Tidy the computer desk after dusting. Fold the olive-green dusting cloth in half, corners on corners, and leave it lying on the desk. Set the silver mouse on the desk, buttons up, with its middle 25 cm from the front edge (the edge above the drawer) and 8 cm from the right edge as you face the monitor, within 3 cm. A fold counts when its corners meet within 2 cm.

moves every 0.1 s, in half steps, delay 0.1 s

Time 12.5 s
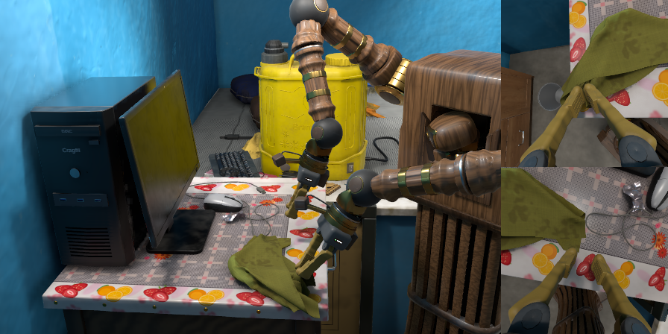C521 R519639534463593506514500599026e539523574 L520643474444583498496500600001e614570442

hold
hold
hold
hold
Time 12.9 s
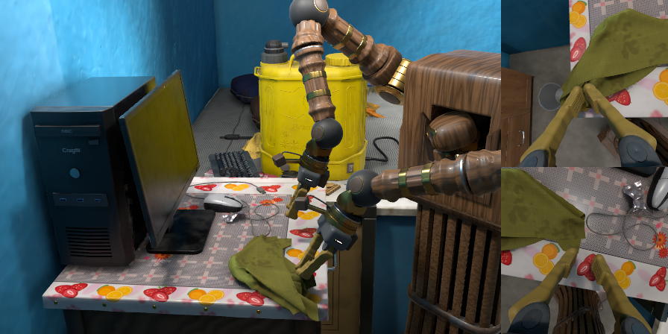C521 R519639534463593505514500599026e539523574 L520643474444583498496500600001e614570442

L504500505
hold
hold
L505500502
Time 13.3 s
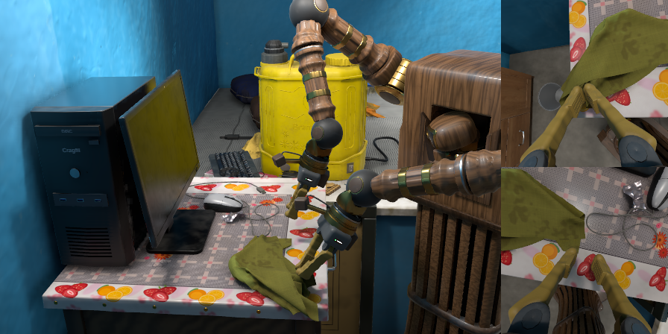C521 R519639534463593505514500599026e539523574 L520643474444583498496500600001e614570442

L505500502
hold
hold
hold
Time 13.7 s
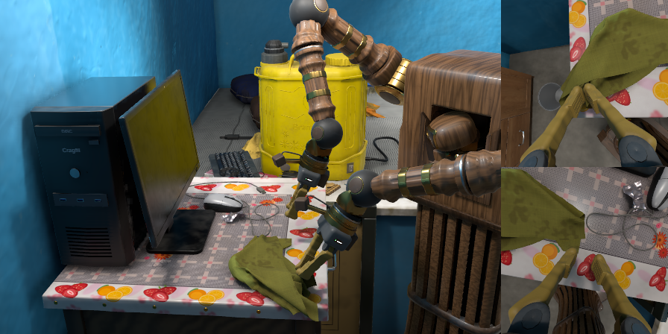C521 R519639534463593505514500599026e539523574 L520643474444583497496500600001e614570442

hold
hold
hold
hold
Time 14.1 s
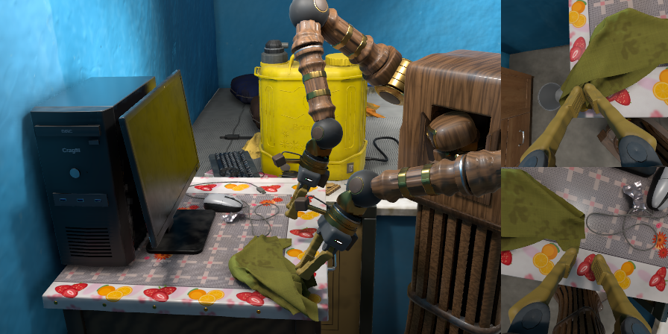C521 R519639534463593505514500599026e539523574 L520643474444583498496500600001e614570442

hold
hold
hold
hold
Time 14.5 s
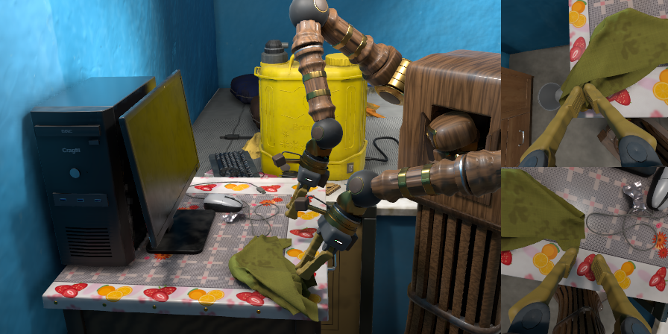C521 R519639534463593505514500599026e539523574 L520643474444583498496500600001e614570442

hold
hold
hold
hold
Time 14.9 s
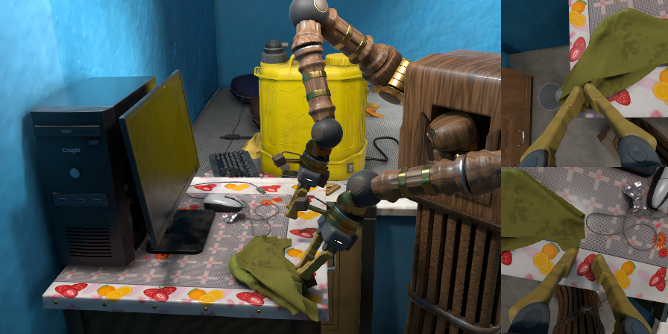C521 R519639534463593505514500599026e539523574 L520643474444583497496500600001e614570442

hold
hold
hold
hold
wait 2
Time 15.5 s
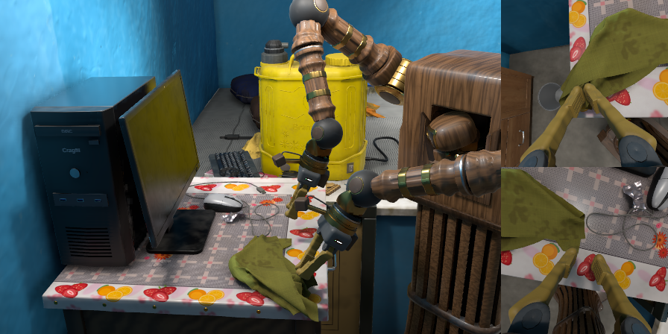C521 R519639534463593505514500599026e539523574 L520643474444583498496500600001e614570442

hold
hold
hold
hold
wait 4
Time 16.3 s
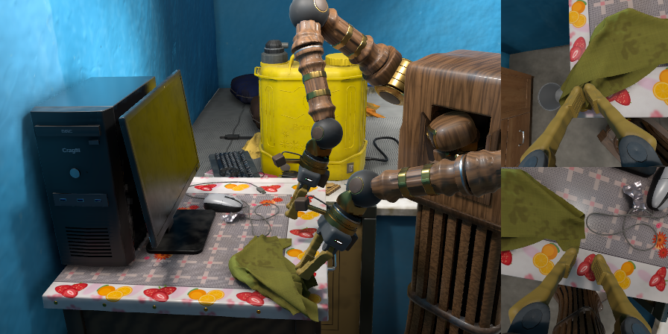C521 R519639534463593505514500599026e539523574 L520643474444583498496500600001e614570442

hold
hold
hold
hold
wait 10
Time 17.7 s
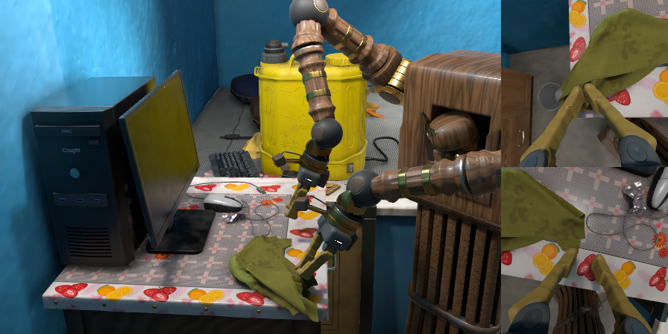C521 R519639534463593505514500599026e539523574 L520643474444583498496500600001e614570442

hold
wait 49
R487522482502496508500
R471544463501494515500
R465564455502492519500
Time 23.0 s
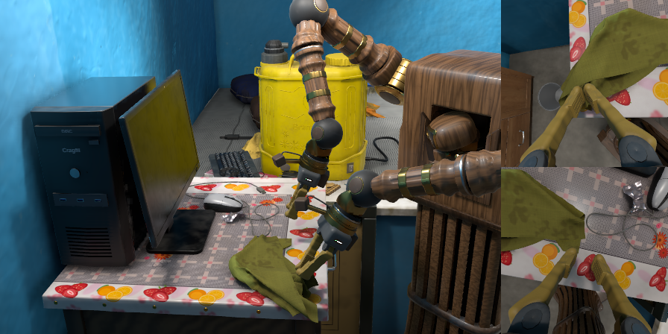C521 R519639534462592505513500599026e538524574 L520643474444583497496500600001e614570442

R471568463501494515500
R483560479501496511500
R494550492
R499536498
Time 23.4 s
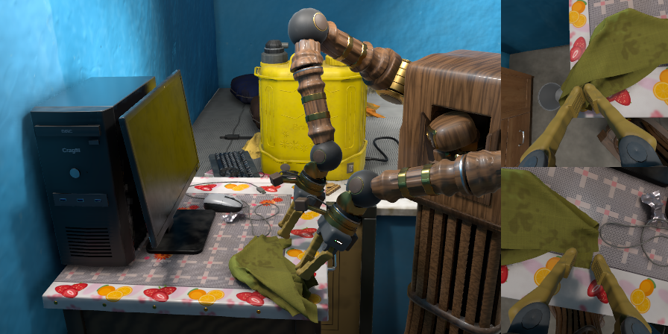C521 R514649527454589505510500599026e537532562 L520643474444583497496500600001e614570442

R503524501
R504514503
R504506503
hold
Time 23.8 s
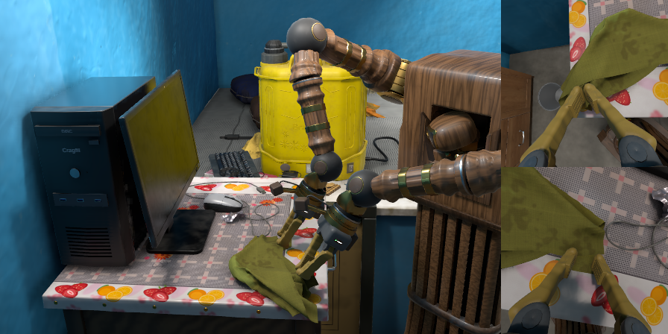C521 R513653527453588505510500600026e535536560 L520643474444583497496500600001e614570442

R502506504500500500490
R504506503500500500490
R502506504502500499490
R503504505502500499492e489522496
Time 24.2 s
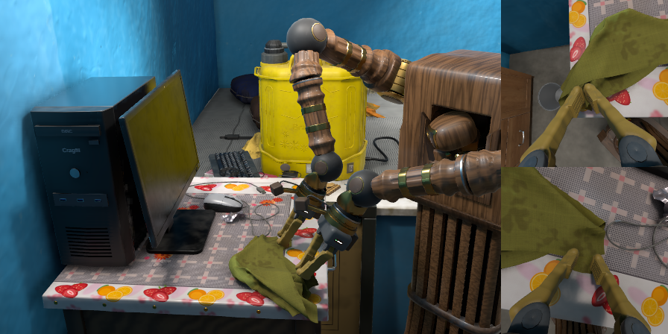C521 R513654526453588504510501600016e535537560 L520643474444583497496500600001e614570442

R503504505502500499492e489522496
Re491520495
R503502505500500500495
hold
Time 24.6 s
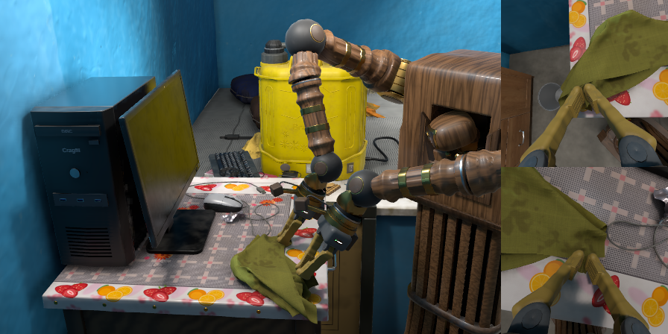C521 R513654526453588504510500600004e535537560 L520643474444583497496500600001e614570442

hold
hold
hold
hold
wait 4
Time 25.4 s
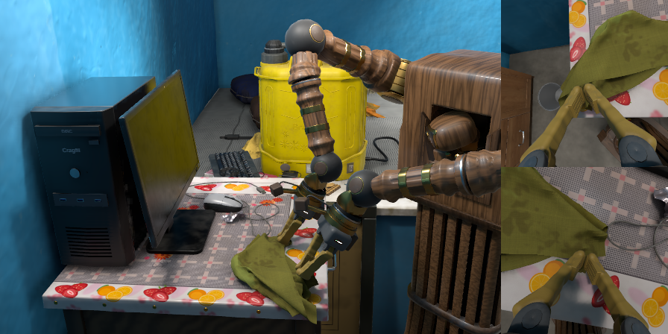C521 R513654527453588504510500600001e535537560 L520643474444583498496500600001e614570442

hold
hold
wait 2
R511488508501500497500
R516476510
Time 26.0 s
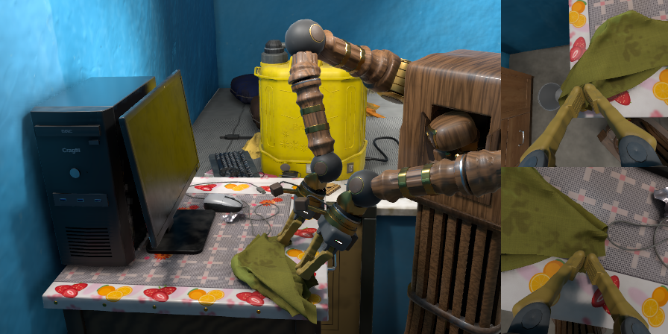C521 R513654527453588504510500600001e535537561 L520643474444583497496500600001e614570442

R519464513500500496500
R522458514500500496500
R519462513500500496500
R516472510
